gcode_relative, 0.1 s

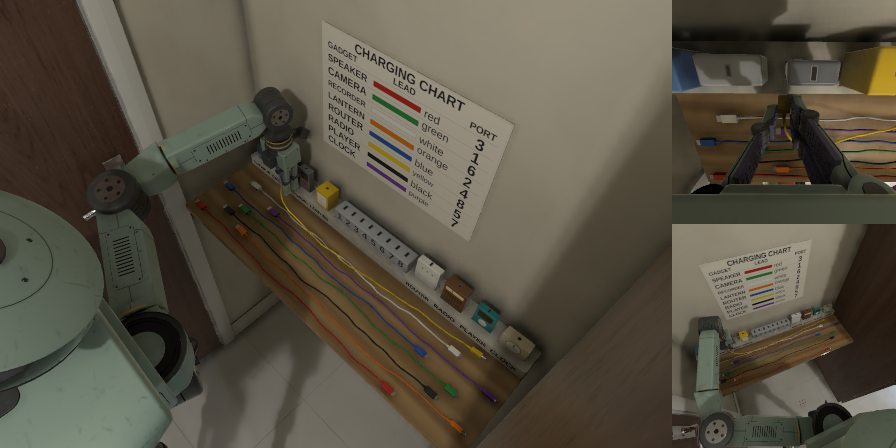R 720 277 66, 6 0 -100, 3 -100 0, 16. Base. Camera 232 -410 960, 43 44 -79, 73 -69 1

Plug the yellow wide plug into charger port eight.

G91 G1 X-6.5 Y-0.6 Z8.1 A0.2 B0.1 C-0.5 S6.0
